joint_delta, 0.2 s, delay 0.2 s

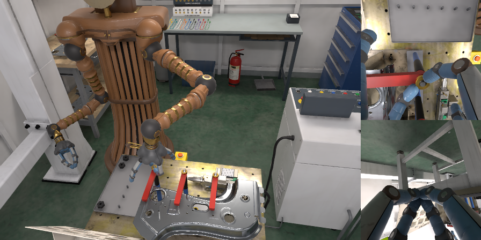R joints 12 -22 20 112 61 -79 -116, 467 -279 -6, 58 58 -58, -7 74 67, 6, tips 0 -14 178, 11 -2 179, 1 11 178, -10 -1 179. L joints 54 82 -88 89 91 -94 77, 704 338 289, -13 -11 -99, -75 -64 17, 20, tips 0 19 163, 115 0 177, 0 -20 162, -115 0 177. Torso joints 242. Base. Camera 1513 615 1233, -78 -12 -62, -12 99 -5

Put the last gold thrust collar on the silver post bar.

R500500500500500500500494t500502499i496500498m500496498r504501498 L500495497499494503499485t500495497i501500500m500507496r500500500
